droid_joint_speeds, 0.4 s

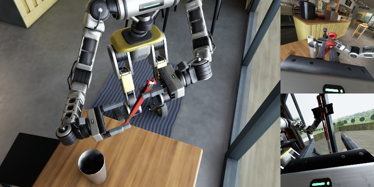R joints 31 31 11 62 -59 104 -77, 481 -289 1018, 11 98 14, 99 -11 0, 88. L joints 58 -9 -35 68 -91 64 -51, 488 -209 1112, -8 -98 -17, -100 9 -1, 14. Torso joints 411. Camera 896 -404 1709, -55 24 -80, 41 91 0

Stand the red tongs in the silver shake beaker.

[-0.22, 0.35, 0.07, -0.01, 0.02, -0.21, -0.06, 0.13, 0.33, 0.04, -0.10, 0.04, -0.12, 0.15, 0.44, 1.00, 0.000]
